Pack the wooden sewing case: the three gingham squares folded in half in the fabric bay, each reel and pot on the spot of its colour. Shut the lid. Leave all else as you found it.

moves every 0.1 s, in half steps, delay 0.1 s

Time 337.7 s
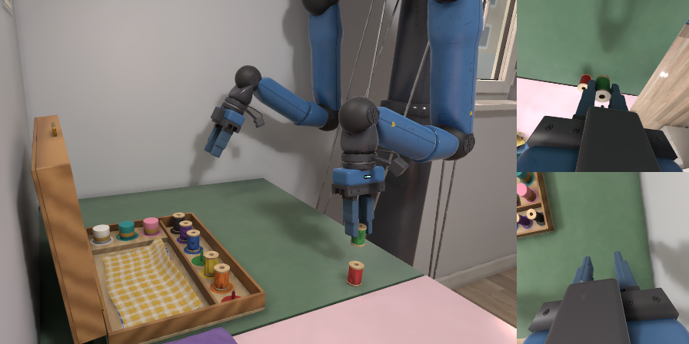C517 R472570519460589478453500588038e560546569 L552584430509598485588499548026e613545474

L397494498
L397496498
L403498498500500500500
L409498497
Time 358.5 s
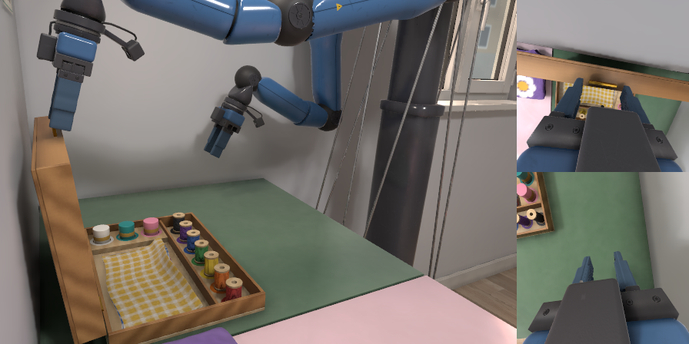C517 R472570519460589478453500588038e560546569 L427531399477597488452500588066e515484435

L499510498
L499508498
L499506498
L498504499
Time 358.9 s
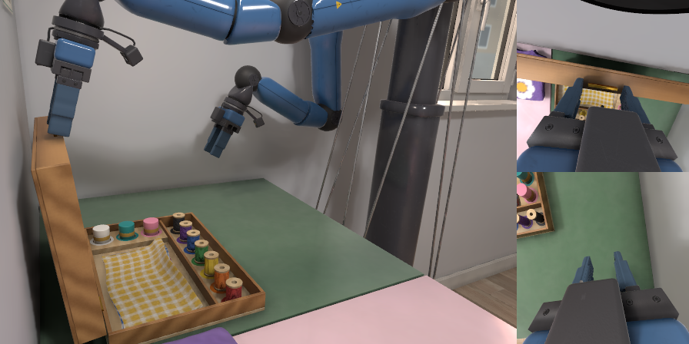C517 R472570519460589478453500588038e560546569 L427533399477597488452500588066e514483435

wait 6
L500500500500500500474
hold
hold
hold
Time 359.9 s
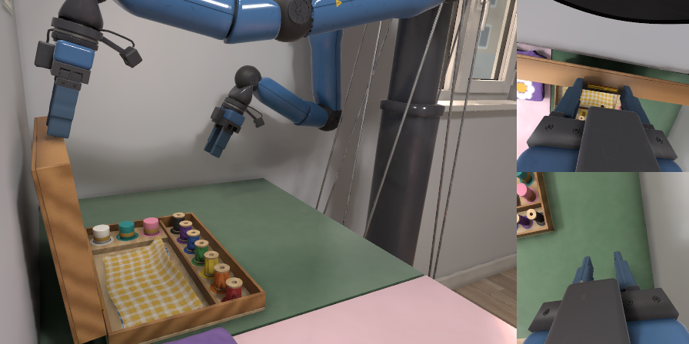C517 R472570519460589478453500588038e560546569 L426533399477596487452500588066e514482435

hold
hold
hold
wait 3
L505500504
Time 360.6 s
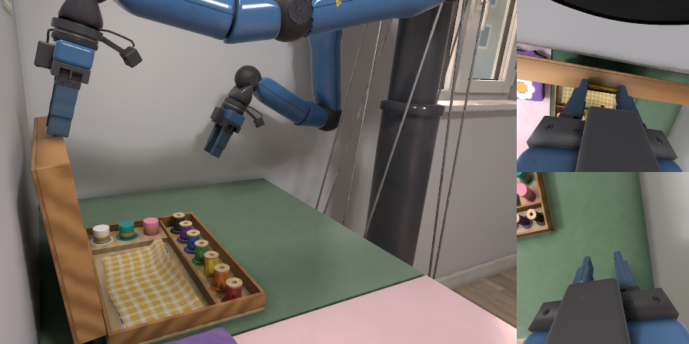C517 R472570519460589478453500588038e560546569 L426533399477597487452500588050e514482435

L509500507
L514498508499500502500
L521498512499500502500
L527498516499500502500
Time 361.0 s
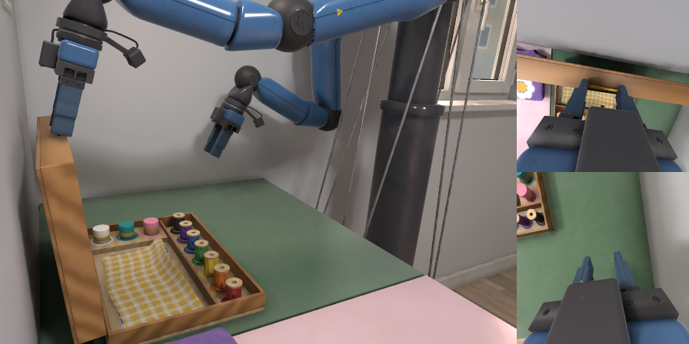C517 R472570519460589478453500588038e560546569 L428533400475596487452500588050e517492436

L531498517499500504500
L533500517499500504500
L534500520499500504500
L536502520499500504500
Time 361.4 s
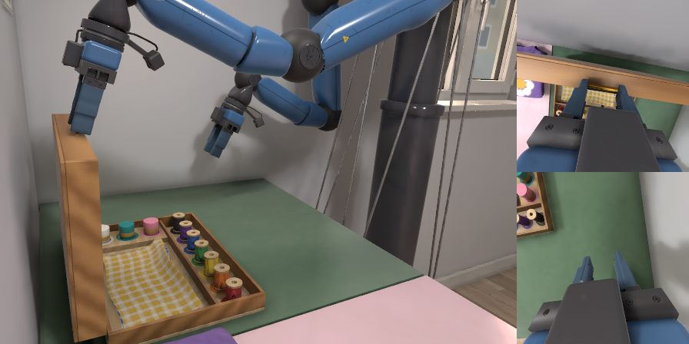C517 R472570519460589478453500588038e560546569 L435532403472595485452500588050e523505439

L536504520499500504500
L534504518499500504500
L531506517498500506500
L525506513498500506500
